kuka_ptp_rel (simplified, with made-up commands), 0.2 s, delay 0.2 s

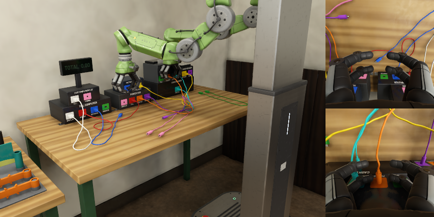R joints -20 16 42 32 35 -109 -36, 567 -22 119, 1 0 -100, -1 100 0, 42, tips 18 -30 132, 18 28 130, -18 28 131, -18 -22 129. L joints 29 -13 47 72 50 -135 -68, 426 386 144, 0 0 -100, -1 100 0, 27, tips 18 21 131, 18 -21 131, -18 -21 131, -18 21 131. Torso joints 843. Base. Camera -665 1097 477, 72 -62 -31, -65 -76 -2

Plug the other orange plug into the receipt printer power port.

R: PTP_REL {A1 -0.01, A2 0.17, A3 -0.14, A4 -0.10, A5 -0.04, A6 0.07, A7 -0.03}
R: GRIP(35.7)
R: SET_ring({ring_x 0.0, ring_y -1.6, ring_z 0.9})
L: PTP_REL {A1 0.00, A2 0.12, A3 -0.07, A4 -0.10, A5 -0.03, A6 0.04, A7 -0.03}
L: GRIP(26.6)
SET_base({forward -0.3, left 0.1, turn_left 0.01})
